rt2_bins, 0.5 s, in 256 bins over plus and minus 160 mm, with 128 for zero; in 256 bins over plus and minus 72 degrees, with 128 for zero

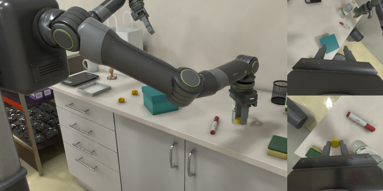R 480 -632 85, 0 0 -100, 74 68 0, 31. L 622 -172 369, -5 -54 -84, -88 -38 30, 58. Camera -450 -821 571, 77 51 -39, 53 -84 -5

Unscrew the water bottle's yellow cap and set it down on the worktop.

0 128 127 77 128 128 128 200 128 128 128 128 128 128 122
